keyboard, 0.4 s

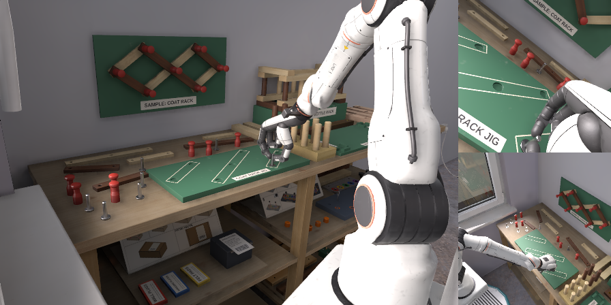R 161 409 1086, -2 100 3, -61 -4 79, 1, tips 24 50 155, 26 80 157, 9 63 91, -14 60 82, -31 59 74. Base. Camera 444, 1 34 94, 100 -3 0

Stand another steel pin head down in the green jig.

> a11 r22 s6 z11 thumb 0 -5 0 index -1 7 0 middle 0 0 10 ring 0 -3 9 little 1 -4 6
